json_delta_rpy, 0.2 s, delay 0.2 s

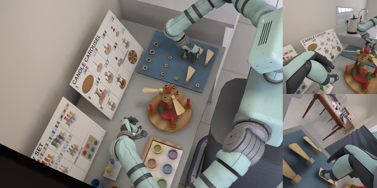R 342 -277 889, 0 8 -100, -100 8 0, 14, tips 13 20 105, 13 58 106, 6 36 62. L 424 197 1069, -34 -51 -79, -84 55 1, 16, tips 13 -25 105, 18 -54 105, 3 -53 105. Base. Camera 105 699 2453, 23 -41 -89, -93 -35 -8

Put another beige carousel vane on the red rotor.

{"right": {"position": {"x": -2.4, "y": -6.3, "z": -6.6}}, "left": {"grip": 0.21}}
